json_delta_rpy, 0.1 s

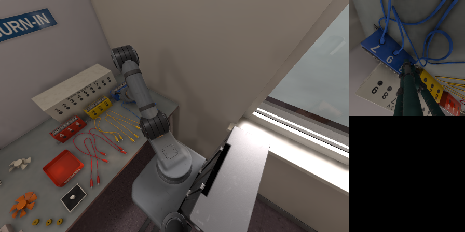R 696 -196 48, 80 -4 -60, -60 3 -80, 13. Base. Camera -20 110 725, 34 -47 -82, -82 -58 0

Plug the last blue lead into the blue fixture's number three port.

{"arm": {"grip": 0.00}}
